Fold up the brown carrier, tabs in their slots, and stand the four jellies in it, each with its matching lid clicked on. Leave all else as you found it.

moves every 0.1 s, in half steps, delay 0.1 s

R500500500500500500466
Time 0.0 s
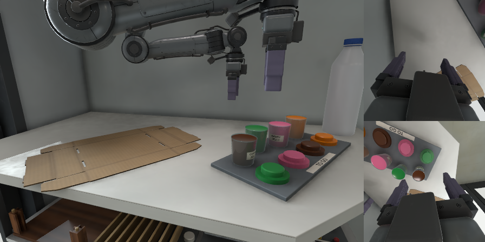C515 R549513363500600500466500406094e463479346 L552533456500600500466500406094e462486458

R487514506500488500500 L486502498500512500500
R469538514502468499500 L464504494500530500500
R448558522503454501500 L442508489500542500500
R437566525503452501500 L431508484500544500500
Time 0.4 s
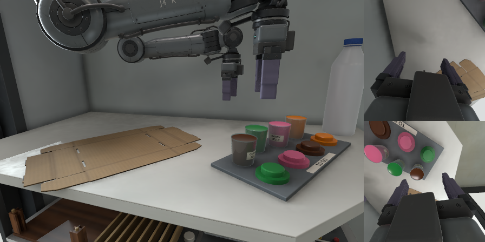C515 R544518365500600501481501402083e459481347 L547534455500600500452500412094e458485457

R427566523502452499500 L426508477500544500500
R418564518502452499500 L422508474500546500500
R411554513503452501500 L422506470500546500500
R405544509503452501500 L425502466500544500500
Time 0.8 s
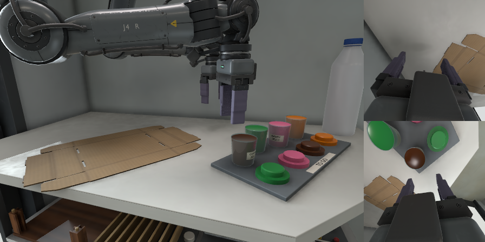C515 R527533369499600502519502402060e442485348 L530535449500600500425500434094e442481458

R402530501503452501500 L428502463500544500500
R398520494503454501500 L429502460500544500500
R397508488503454501500 L431500459500544500500
R395500482503452501500 L431498455498544501500
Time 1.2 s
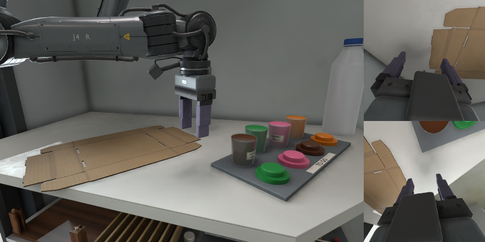C515 R505539369498600504553504415060e421486346 L514535441501600501407501464094e429475467

R400490478501452502500 L438498456499544503500
R408484477502452504500 L445498457498544501500
R424482478502454504500 L454498466500544500500
R440486484501454502500 L464498475500544500500
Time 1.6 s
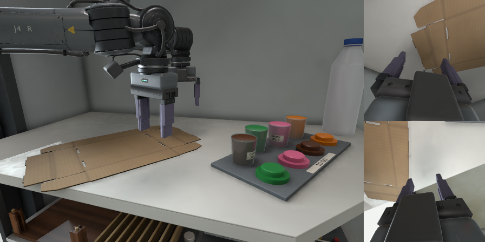C515 R483536364495600504580506441060e400481346 L500535431500600500400500498094e428471483

R464490488501464502500 L481500482498532501500
R487496495 L494500492498514501500
L500500500
hold
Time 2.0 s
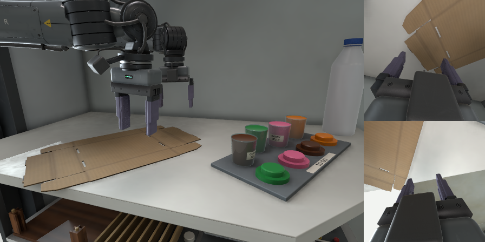C515 R477534362493600503591507458060e392478348 L496535428500600500401500517094e431470488

hold
B500499503
B499497512
B497495524
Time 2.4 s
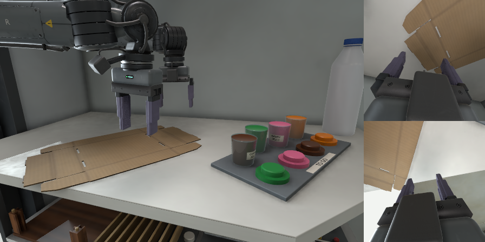C515 R477534362493600503591507459060e392478348 L496535429500600500401500516094e431470488

B495492535
B494489546
B494487555
B494485562
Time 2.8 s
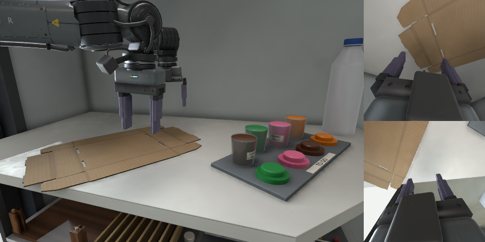C515 R478534364493600502595507470060e395478341 L489535432500600500400500504094e419470484

B493484568
B492483572
B492482575
B492482576
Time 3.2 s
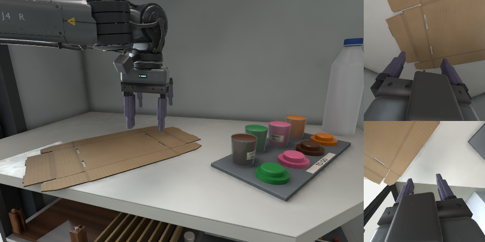C515 R481534367493600501599507491060e404478327 L477535436500600500402500482094e398470472

B492483574
B492483570
B493484565
B494486558
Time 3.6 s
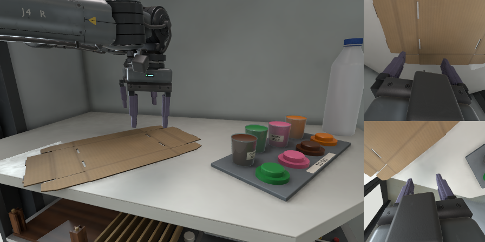C515 R482534370493600499599507514060e417478314 L463535437500600500408500461094e377470454

B495489550
B495491541
B496493530
B498495519
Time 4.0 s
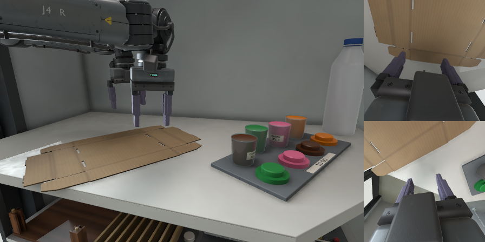C515 R483534373493600498596507528060e427478307 L454535436501600500415500448094e366470439

hold
hold
hold
hold
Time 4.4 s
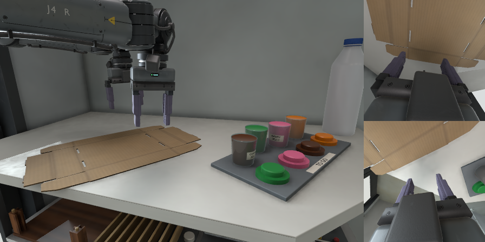C515 R483534373493600498595507530060e430478306 L453535436500600500416500446094e364470435

hold
R500504500 L490510489
R500508500 L480522476
R500510500 L470534463
R500510500 L462544451
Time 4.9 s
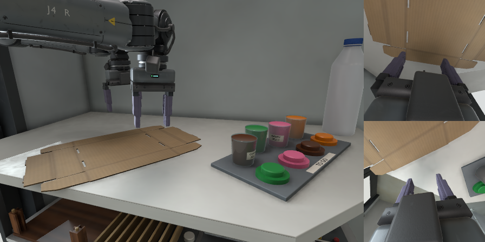C515 R483535373493600498595507530060e430478306 L451537433500600500416500446094e363469443

R500512500 L458548447
R500512500 L455550446
R500514500 L458558453
R499518498 L466568465
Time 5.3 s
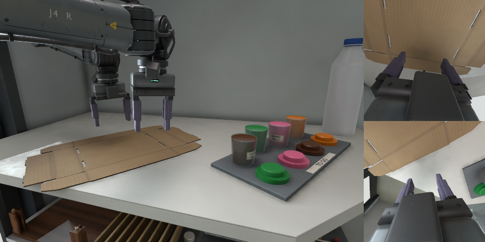C515 R483538373493600498595507530060e431478305 L442547422500600501416501446094e373468474

R501520497 L478564477498502501500
R501518497 L490550489
R500520500 L498536496
R500524500 L502522499
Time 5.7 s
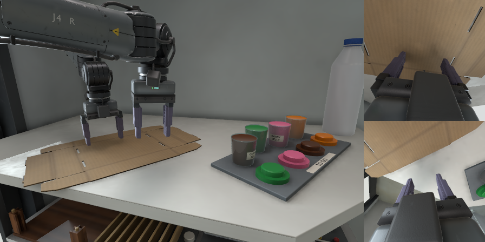C515 R483542373493600498595507530060e433478303 L437561417500600500416500446094e384470481

R499526498 L499514498
R499526498 L498512501
R499526498 L507510501
R501524497 L520510504
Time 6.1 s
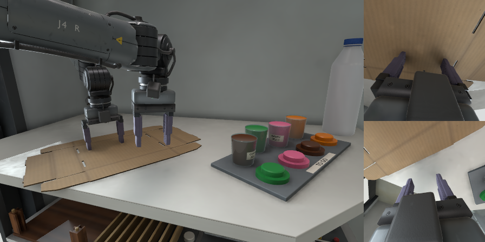C515 R483547373493600498595507530060e436479302 L437564417500600500415500447094e385470480

R501524497 L542510505
R504522498 L561510507
R504520498 L570510507
R504518498 L570510507
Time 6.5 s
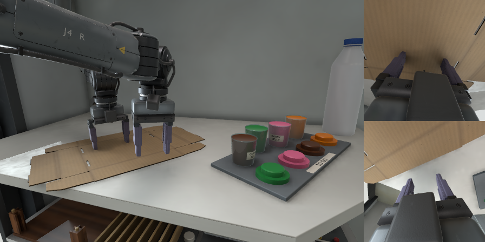C515 R482553372493600498595508530060e439479300 L443564417500600500415500447094e385473476

R502518499 L569512506
R502514499 L571512507
R502514499 L562510506
R504512500 L552512507
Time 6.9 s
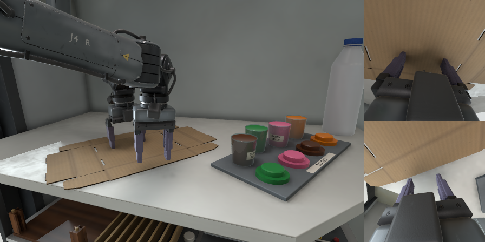C515 R483557372493600498595508530060e442480300 L457564419500600500415500447094e388478466

R506510499
R502510499 L507512501
R500508500 L496514502
R499506498 L494518501
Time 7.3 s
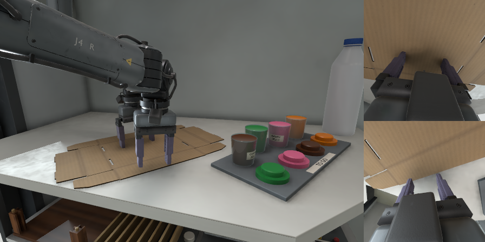C515 R483560372493600498595507530060e443480300 L463564419500600500415500447094e391480462

R499504498
R499502498
hold
hold
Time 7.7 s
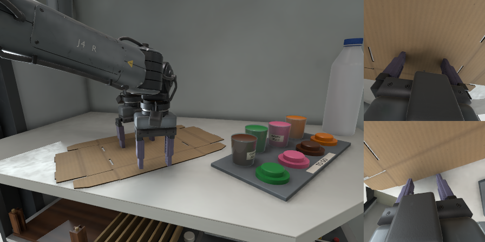C515 R483561373493600498595507530060e444480300 L463564419500600500415500447094e391480463

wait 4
R498500496
hold
hold
hold
R507502492500506500500 L492518502
R513506485500510500500
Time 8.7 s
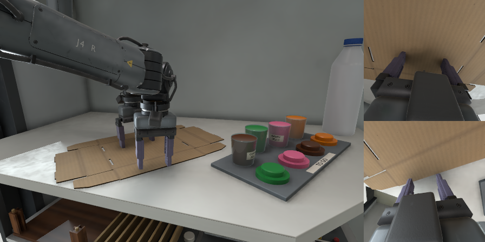C515 R483561372493600498595507530060e444480299 L463564419500600500415500447094e391480463

R508512490 L493518503
R501516497
R496512506
R492506510 L494518501
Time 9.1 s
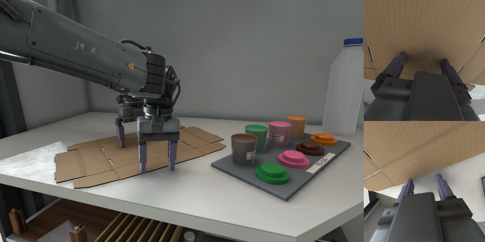C515 R485563370493600498596507526060e444480300 L463564419500600499415500447094e391480463

R491502513 L495518498
R489500514 L496518495
R491494513
R491486513
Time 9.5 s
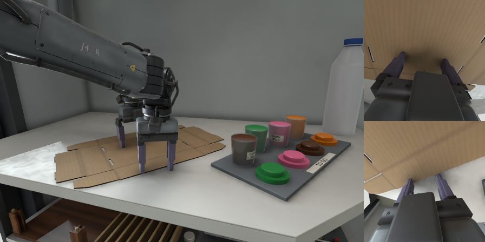C515 R484564372494600497597507525060e446481299 L463564419500600500415500447094e391480463

R490474516
R489466518
R486464522
R486466522504494500500
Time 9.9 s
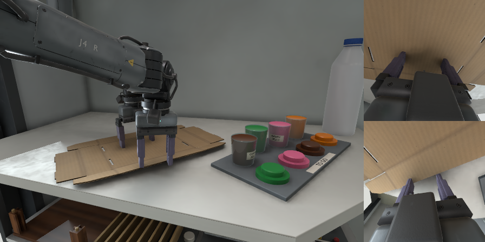C515 R484559373494600496597507524061e444480300 L463564419500600500415500447094e391480463

R501488497505480497500 L495518498
R522516472506468495500 L494520501
R547540474506466493500 L493520503
R556548507504468494500
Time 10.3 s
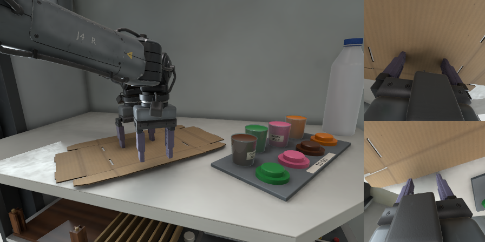C515 R485557372497600498593504536060e445480297 L463564419500600500415500447094e391480463

R534530522503480497500 L494520501
R502506519
R488496512 L495518498
R492488510
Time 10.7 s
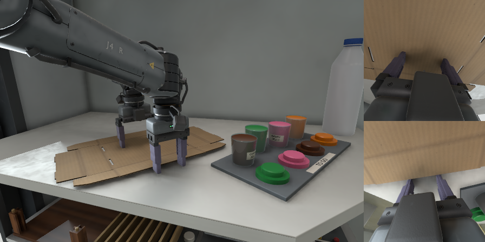C515 R492564374500600500587500550060e454481299 L463564419500600500415500447094e391480463

R490480516
R487472519 L496518495
R483464525
R478462534 L497518497
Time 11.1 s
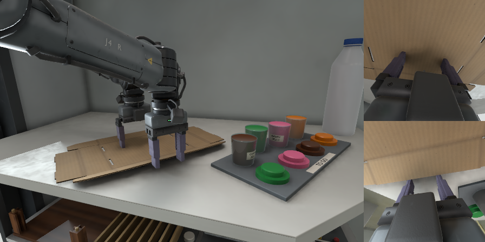C515 R492560375500600499587500550060e453482299 L463564419500600500415500447094e391480463

R475466540 L495518498
R471472547
R467484553
R466496555
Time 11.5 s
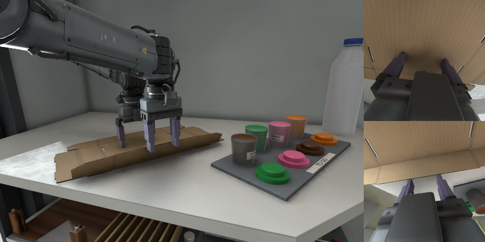C515 R488552382500600499587500550060e451482303 L463564419500600500415500447094e391480463

R467512553
R471518542
R493502508 L494518501
R515484471
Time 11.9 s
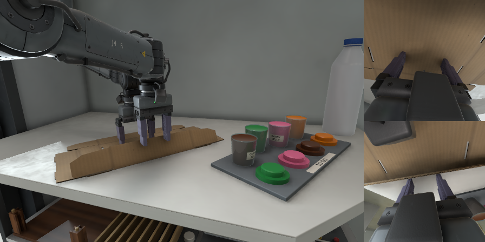C515 R482553392500600500587500550060e456484308 L463564419500600500415500447094e391480463

R527472463
R531468477500500500460
R551478492500500500460 L494520501
R572494502500500500460
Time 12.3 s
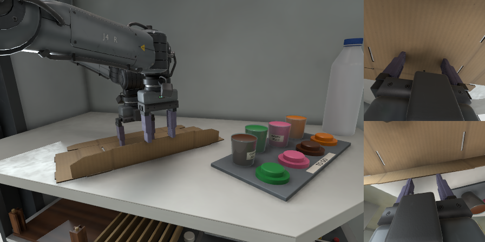C515 R487548387500600500587500550060e450483307 L463564419500600500415500447094e391480463

R585502513
R590504522
R589506531499500498460
R587508537499500498461
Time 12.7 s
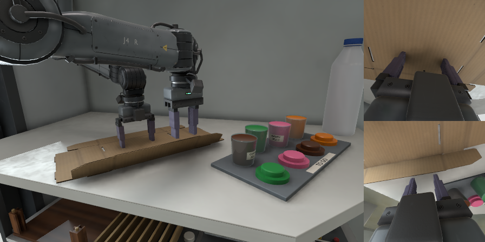C515 R505547390499600500587500550039e452486319 L463564419500600500415500447094e391480463

R582506539
R573506534
R558506526
R542504518
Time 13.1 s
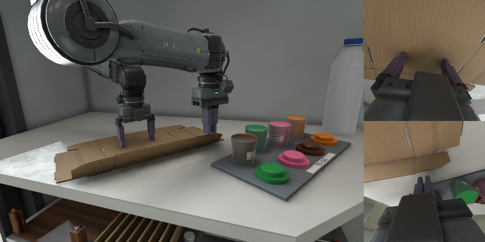C515 R523549399500600500587500550000e466486331 L463564419500600500415500447094e391480463

R522502510
hold
hold
hold
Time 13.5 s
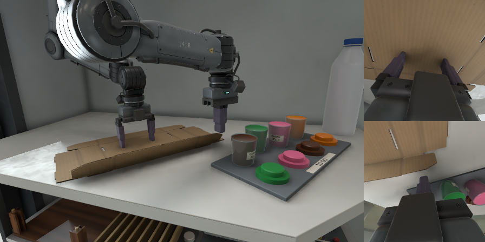C515 R529549401500600500587500550000e471485335 L463564419500600500415500447094e391480463

hold
hold
R499530498
R496554502
R488534517
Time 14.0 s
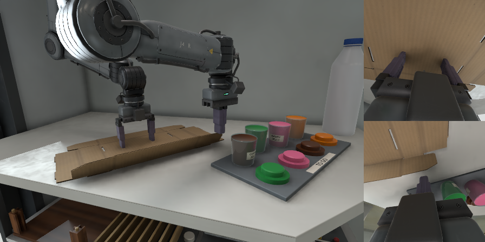C515 R529552401500600500587500550000e472485334 L463564419500600500415500447094e391480463

R477498537
R472484544
R467484544
R457484540
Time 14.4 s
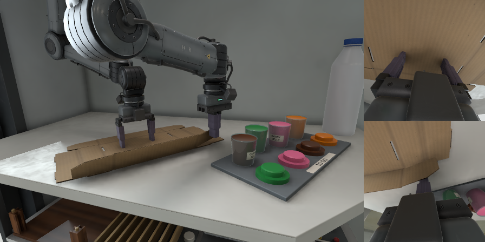C515 R525554408500600500587500550000e474485336 L463564419500600500415500447094e391480463

R444484532
R434488515
R431494499
R434500482
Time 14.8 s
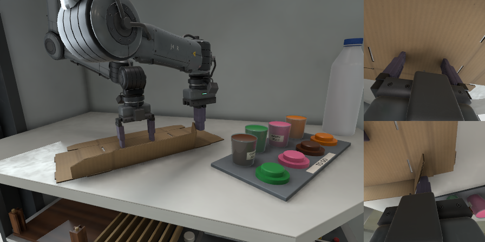C515 R514551415500600500587500550000e470485337 L463564419500600500415500447094e391480463

R446500474
R485476491
R522452510
R516454486
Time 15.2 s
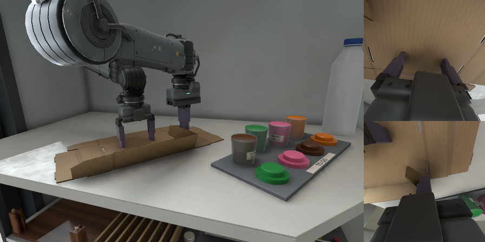C515 R504549412500600500587500550000e465486332 L463564419500600500415500447094e391480463

R481472445
R453490423
R441500424
R432506424
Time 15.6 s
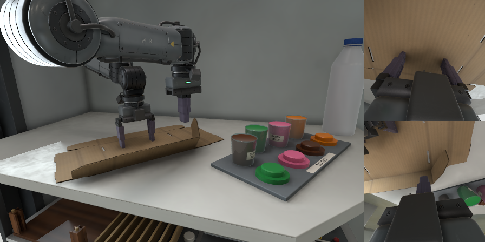C515 R502542403500600500587500550000e457486326 L463564419500600500415500447094e391480463

R431508426
R430508429
R431506428
R431506426
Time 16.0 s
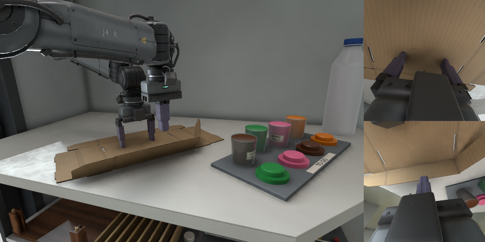C515 R487543387501600500587499550000e448483306 L463564419500600500415500447094e391480463

R431508426
R428510430
R428510434
R427514441
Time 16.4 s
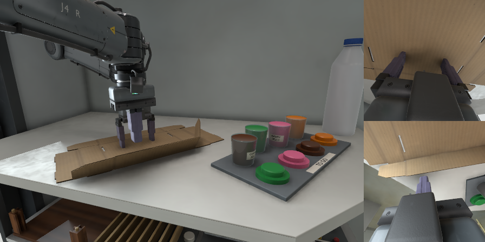C515 R471544371501600500587499550000e451475285 L463564419500600500415500447094e391480463

R427518448
R431518455501500502500
R436520461
R457536474e555496514
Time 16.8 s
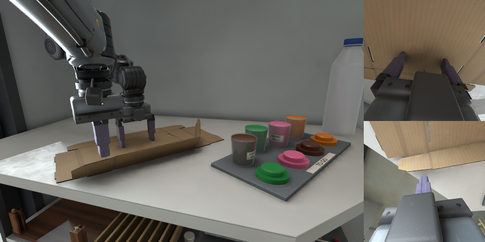C515 R456548359501600500587499550000e474468275 L463564419500600500415500447094e391480463

R484556490e509510515
R485540511e491520524
R480506533e488526532
R474486545e484528536
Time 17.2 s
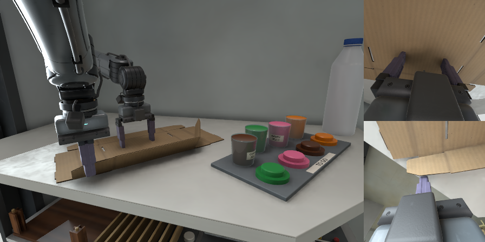C515 R450556357500600500587500550000e482469278 L463564419500600500415500447094e391480463

R473484548e483528539
R483484554e474528539
R495484562e461528540
R512486563e453526537
